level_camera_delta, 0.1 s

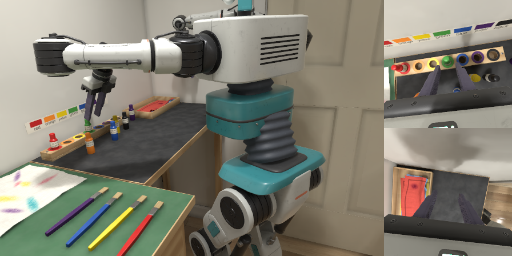R -42 220 1409, 5 98 20, 92 4 -40, 60. L -405 292 1006, -41 89 18, 40 0 92, 43. Base. Camera 397, -2 34 94, 100 5 0

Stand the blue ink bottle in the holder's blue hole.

R500500500 L531494492499499499500 B500500500
